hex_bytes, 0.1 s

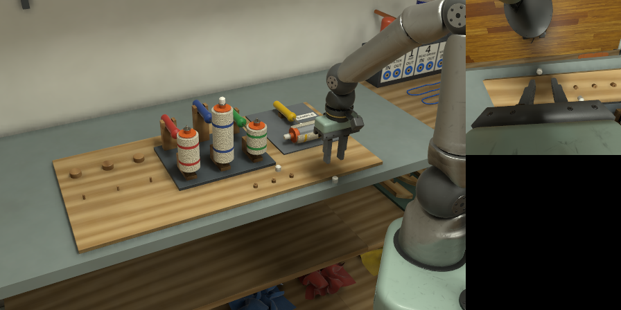R 256 741 1149, 0 100 0, -91 0 -41, 32. Base. Camera 825, -1 54 84, 100 1 0

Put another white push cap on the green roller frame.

8137E286D800800800B58800800800
